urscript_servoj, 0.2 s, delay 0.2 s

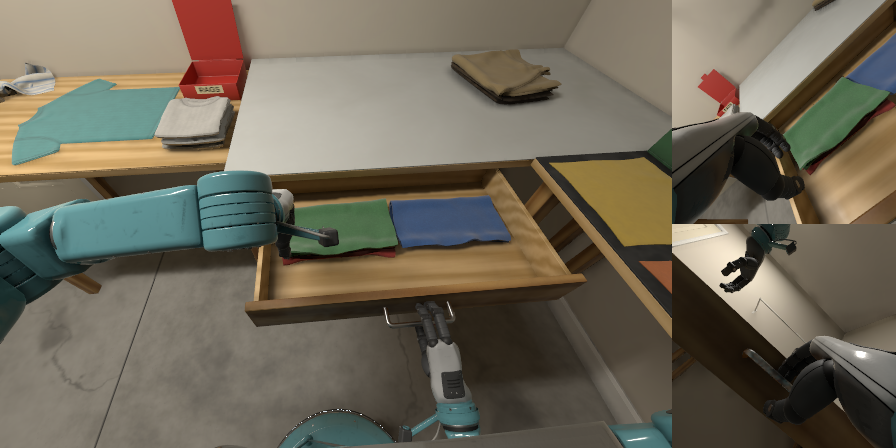R joints 17 44 -94 105 -97 -97 119, 331 -188 758, 91 0 -41, 41 0 91, 41, tips 15 19 124, 21 74 125, 4 75 125. L joints 78 25 -78 127 36 -105 88, 448 55 898, 0 0 -100, -100 0 0, 41, tips 15 -19 124, 21 -75 125, 4 -75 125. Torso joints 241. Base. Head -5 52. Camera 170 -7 1288, 61 -5 -79, -9 -100 0
servoj([0.3046, 0.7760, -1.6453, 1.8333, -1.6849, -1.6948, 2.0740]) # right
rq_move(147) # right
set_thumb([0.015, 0.019, 0.124]) # right
set_index([0.021, 0.074, 0.125]) # right
set_middle([0.004, 0.075, 0.125]) # right
servoj([1.3567, 0.4406, -1.3537, 2.2100, 0.6356, -1.8397, 1.5279]) # left
rq_move(147) # left
set_thumb([0.015, -0.019, 0.124]) # left
set_index([0.021, -0.075, 0.125]) # left
set_middle([0.004, -0.075, 0.125]) # left
set_torso([0.241])
set_base([0.000, 0.000, 0.0000])
set_head([-0.0887, 0.9087])

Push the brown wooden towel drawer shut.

servoj([0.3607, 0.7681, -1.6002, 1.8105, -1.6224, -1.6243, 2.0967]) # right
set_thumb([0.015, 0.019, 0.125]) # right
set_index([0.021, 0.075, 0.125]) # right
servoj([1.3567, 0.4407, -1.3536, 2.2091, 0.6358, -1.8388, 1.5272]) # left
rq_move(146) # left
set_index([0.021, -0.074, 0.125]) # left
